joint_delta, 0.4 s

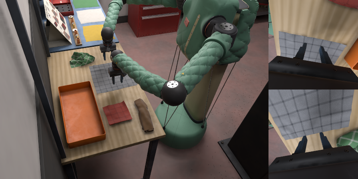R joints 71 49 -84 116 -106 87 -24, 670 -181 912, 0 0 -100, 100 3 0, 44. L joints 86 38 -103 114 80 -77 -12, 670 80 911, 0 0 -100, 100 2 0, 44. Torso joints 732. Base. Camera 967 1176 2011, -25 -65 -72, -95 31 5

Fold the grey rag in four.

R485495491490480488505500 L486496490490484514496500 T502 B500500500
